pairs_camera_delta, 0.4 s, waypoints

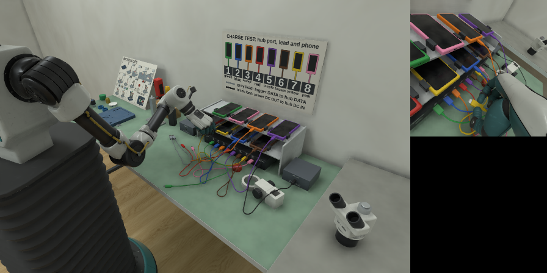R 7 -10 1105, 13 74 67, 89 21 -41, 2, tips 18 34 106, 18 57 108, 7 45 63, -10 43 56, -22 42 51. Base. Camera 1442, -4 -85 -52

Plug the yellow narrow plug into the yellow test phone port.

position x=+37 y=+12 z=+39 rotation rx=+0.7 ry=+13.2 rz=+8.3 grip=-2 thumb thumb_x=+2 thumb_y=+18 thumb_z=-10 index index_x=+4 index_y=-16 index_z=-12 middle middle_x=+0 middle_y=+0 middle_z=+0 ring ring_x=+0 ring_y=+0 ring_z=+0 little little_x=+1 little_y=+0 little_z=+0 | base forward=+0 left=+0 turn_left=+0.0
